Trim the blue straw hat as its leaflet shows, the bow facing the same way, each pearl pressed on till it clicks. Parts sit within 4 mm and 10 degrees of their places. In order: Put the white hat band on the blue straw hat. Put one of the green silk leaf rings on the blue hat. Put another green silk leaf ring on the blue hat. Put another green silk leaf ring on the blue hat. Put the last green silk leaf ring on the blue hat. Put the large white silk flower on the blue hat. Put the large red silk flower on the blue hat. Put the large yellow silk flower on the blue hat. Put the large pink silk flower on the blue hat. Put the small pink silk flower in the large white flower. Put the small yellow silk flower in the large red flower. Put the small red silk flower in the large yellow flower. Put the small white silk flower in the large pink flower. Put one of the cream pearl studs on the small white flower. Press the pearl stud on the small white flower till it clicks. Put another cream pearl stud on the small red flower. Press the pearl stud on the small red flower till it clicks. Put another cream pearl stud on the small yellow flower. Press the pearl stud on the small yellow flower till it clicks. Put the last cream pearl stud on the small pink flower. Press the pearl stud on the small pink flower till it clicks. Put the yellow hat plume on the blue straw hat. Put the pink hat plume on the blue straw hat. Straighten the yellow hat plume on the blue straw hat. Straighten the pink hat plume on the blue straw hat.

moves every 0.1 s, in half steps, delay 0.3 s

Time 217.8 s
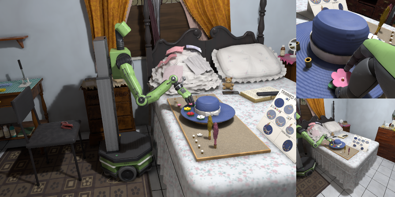C522 R566695706537593509535495407022t515520624i515571625m506544568r490541561e474688711

Rt500501500i500499500
Rt500499500i500501500
Rt499498500i500502500
Rt500496500i500503500
Rt500495500i500504500
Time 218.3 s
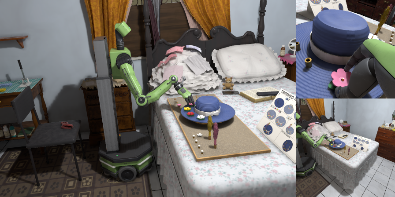C522 R566695706537592509536495407023t516520624i515572626m506544568r490541561e475687711

Rt500495500i500505500m500500503r500499502
Rt500498500m500499504r500499504
Rm500499505
Rr500500503
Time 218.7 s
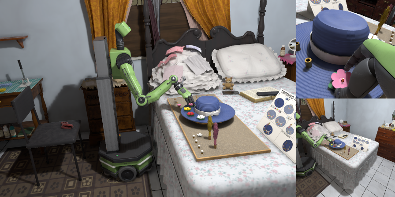C522 R566695706537592509536495407028t516517624i515575626m506544568r490541561e475687711

R500500502m500500502
R496482507
R492466517500498502500
R479472536496488507500
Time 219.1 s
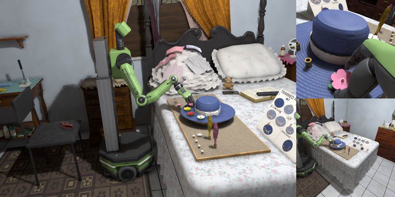C522 R566695706537592509536495407031t516515624i515579626m506543573r490540565e475687711

R468488556495478511500
R465502560493472513500
R469506554492470515500
R474510549490470516500
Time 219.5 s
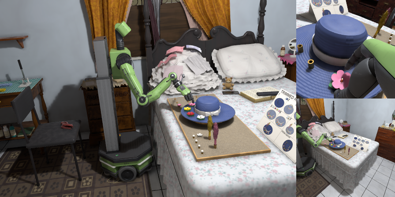C522 R564690709535593509538495408031t516515624i515579626m506543574r490540566e476687712

R479510546491468514500
R480510543491468512500
R481510539489470512500
R481512537489470512500
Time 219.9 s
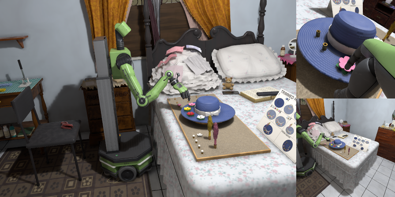C522 R557691720523597510557495418031t516515624i515579626m506543574r490540566e475691717

R481514539489468510500
R481518539490468508500
R481522539490468506500
R481530539490468506500
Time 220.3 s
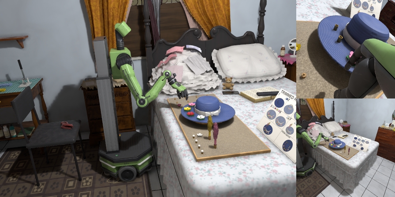C522 R553692728513599506574495433031t516515624i515579626m506543574r490540566e474694722

R481540537493470504500
R486554525495476503500
R492562515498484501500
R499556506
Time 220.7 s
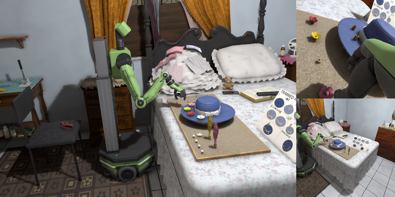C522 R548696735507600502587494452031t516515624i515579626m506543574r490540566e470698727

R499540504500496500500
R500522502
R500510502
hold
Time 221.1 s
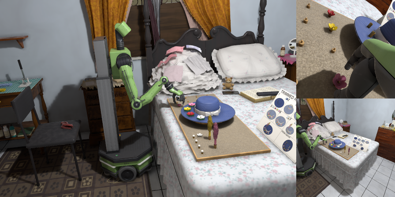C522 R547707739506600500593495463031t516515624i515579626m506543574r490540566e461701730

R501502502500500500500
R501502502t500504500i500496500
Rt500512500i500488500
Rt499512500i500488500
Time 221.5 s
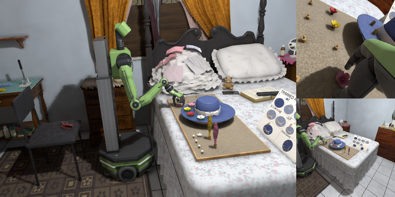C522 R546710739506600500593495464031t516515624i515579626m506543574r490540566e460701730

Rt499511500i500487500
Rt500510500i500494500
Rt500500499i500496499
Rm500500499r500500499
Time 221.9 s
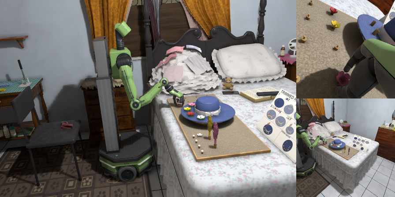C522 R547710739506600500593495464018t515524624i515570626m506543574r490540566e460701730

Rm500500498r500500498
Rt500504499i500496499m500500497
Rr500500498
hold
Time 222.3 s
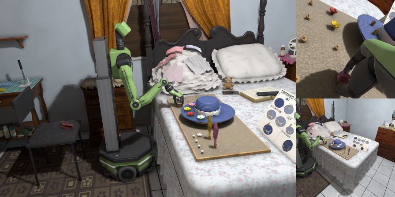C522 R547709739506600500593495464015t515524624i515566626m506543574r490540565e460701730

hold
R500494500
R500484498500502500500
R507466489500508500500
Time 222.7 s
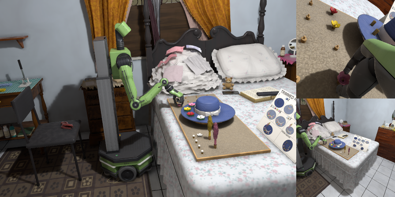C522 R547710739506600500593495464015t515525624i515566625m506543571r490540563e460701730

R516450477500516500500
R529442455500526500500
R535442436500532500500
R536448424499536498500
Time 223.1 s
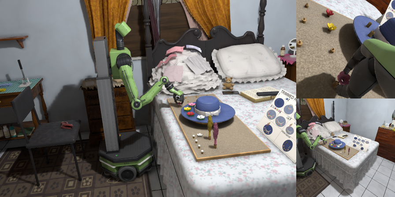C522 R547704737506600499592495461014t515525624i515566625m506543571r490540563e462701729

R533454419499538498500
R528462414499538498500
R523470411497536495500
R516480407497536497500
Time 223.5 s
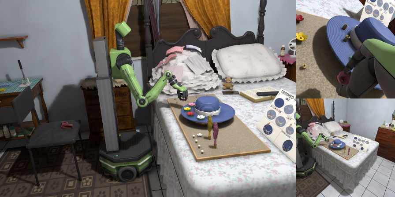C522 R554693724506600498580494441014t515525624i515566625m506543571r490540563e474694722

R510488406497536497500
R506494405498538500500
R503496406498538500500
R505496407500536502500
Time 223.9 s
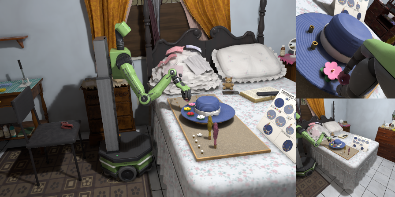C522 R558687706507600495562492422014t515525624i515566625m506543571r490540563e480685712

R506496403500536502500
R512494398501534502500
R518492395503532503500
R529492394504522501500
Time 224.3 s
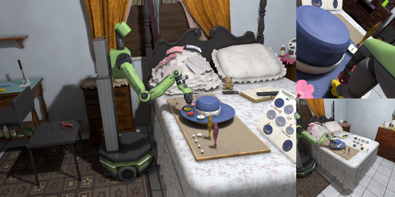C522 R559686687505600493540492409014t515525624i515566625m506543571r490540563e482678705

R538496398502508499500
R546508408500496498500
R547522421500486498500
R540532442498484500500
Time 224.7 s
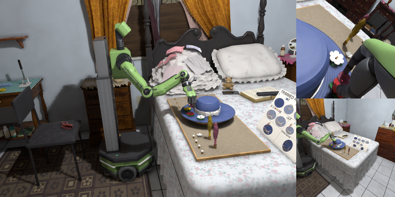C522 R564684666502600495522495403014t515525624i515566625m506543571r490540563e488669701

R530532462498486500500
R517522481497490497500
hold
hold
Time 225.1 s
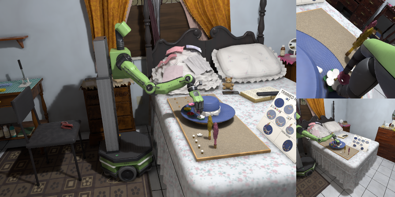C522 R572688651502600497529496404014t515525624i515566625m506543571r490540563e495661700

R500502502500500500500
R500504500
R502510500
R502514500
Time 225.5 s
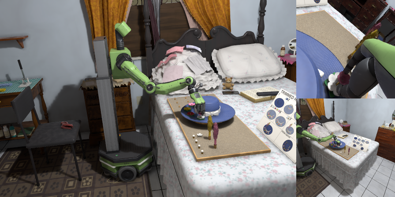C522 R574690649504600495532494405014t515525624i515566625m506543571r490540563e496660700

R500512500
R500506500
hold
hold
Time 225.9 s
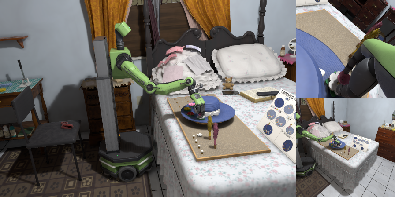C522 R574691649503600496532495405014t515525624i515566625m506543571r490540563e496660701

hold
R502510500500498500500
R502516500
R502514500
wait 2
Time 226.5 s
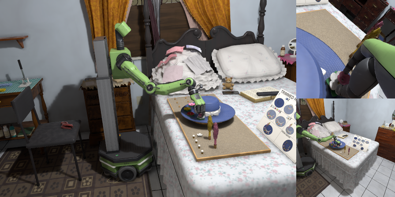C522 R574693649503600496532495405014t515525624i515566625m506543571r490540563e495661701

hold
hold
hold
hold
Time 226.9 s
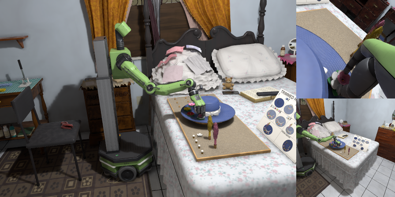C522 R574693649503600496532495406014t515525624i515566625m506543571r490540563e495661701

R500500498
hold
hold
Rt501502500m500500499
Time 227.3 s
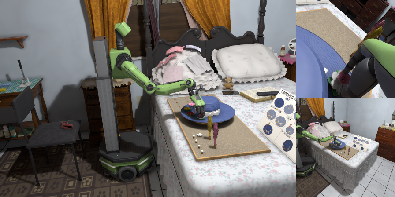C522 R574693649503600496532495406014t515525624i515566625m506543571r490540563e495661701

hold
Rt500501500i500499500m500501500
Rt499500500i500501500m500500501
Rt500498500i500503500
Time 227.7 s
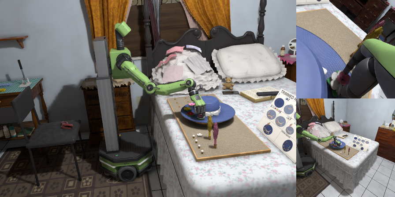C522 R574693649503600496532495406015t515525624i515565625m506543570r490540563e496661701

Rt500497500i500504500
Rt500495500i500505500
Rt500490500i500512500m500500501r500500502
Rt500493500i500510500m500500502
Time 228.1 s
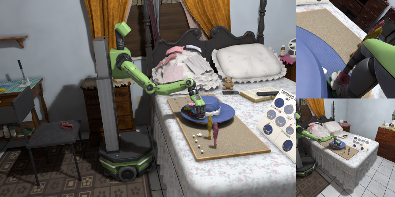C522 R574693649504600496532495406017t515524624i515567625m507544571r490540563e496661701

Rr500500503
Rm500500502
Rt500499500
hold
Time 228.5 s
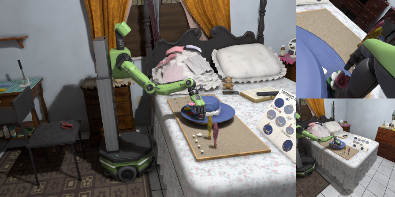C522 R574693649503600496532495406031t515515624i515578626m507543572r490540564e496661701

R500498502
R500476502
R500450502
R500422508
R499408520500496500500
R498404543500492500500
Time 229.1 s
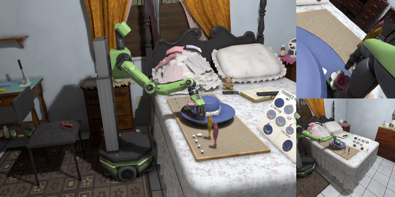C522 R574692649503600496532495406032t515514624i515579626m507543574r490540566e496661701

R496418563500490502500
R493444585500488502500
R493470599500486502500
R495494610501482502500
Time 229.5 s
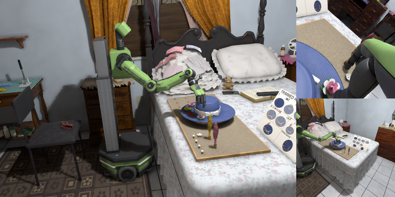C522 R574674653504600495535494406032t515514624i515579626m507543574r490540566e498656700

R497510610501478502500
R501516611499472504500
R505518608499466504500
R513518604500464502500
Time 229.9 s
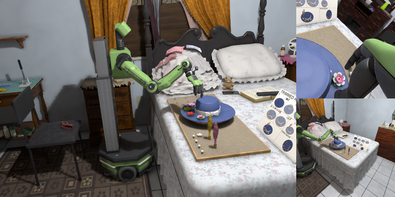C522 R573665672504600495544494410032t515514624i515579626m507543574r490540566e499660704

R518518599501464502500
R521516593501464502500
R524514590500464502500
R528514589500462500500
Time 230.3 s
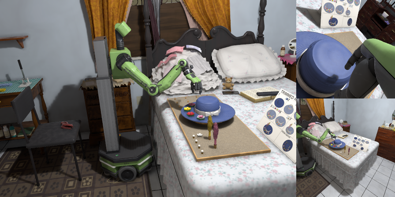C522 R574668694503600495563494422032t515514624i515579626m507543574r490540566e499668712

R533514586500462500500
R536514584500464500500
R538520585500464500500
R539532587500464500500
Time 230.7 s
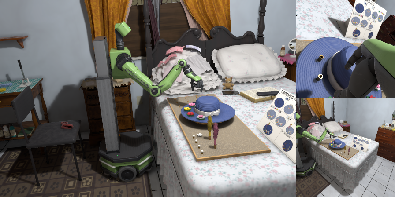C522 R579671712503600495581495441032t515514624i515579626m507543574r490540566e502673722

R542548586500464500500
R538568577500470500500
R530584565500474500500
R520598546500482500500
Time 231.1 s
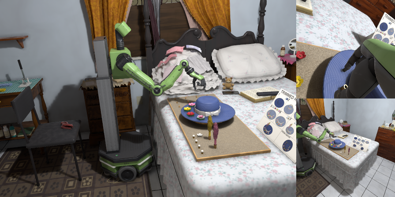C522 R586674729504600496593495464032t515514624i515579626m507543574r490540566e505675734

R514602530500488500500
R507598516500492498500
R502582509
R500562502
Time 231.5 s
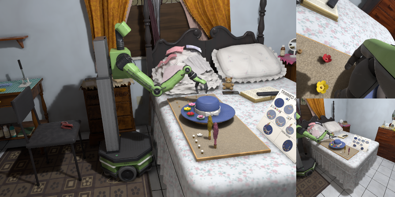C522 R593690742504600496598495482032t515514624i515579626m507543574r490540566e503680743

R500544500500500500500
R500526500
hold
hold
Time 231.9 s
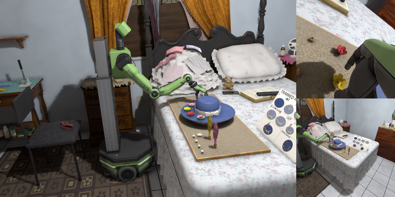C522 R594707744505600496599495485032t515514624i515579626m507543574r490540566e498685744

hold
R500500500t500509500i500491500
R501500502t500512500i500488500
Rt500512500i500488500
Rt500510500i500487500
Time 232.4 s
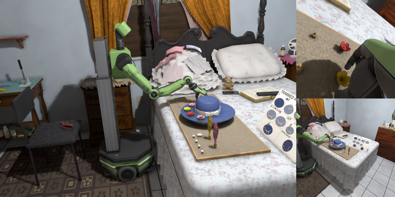C522 R594710744505600496599495485032t515514624i515579626m507543574r490540566e497686744

R500502500t500501500i500498499
Ri501497498m500500499r500500499
Ri501498498m500500498r500500498
Rt501504499i501495500m500500497r500500497
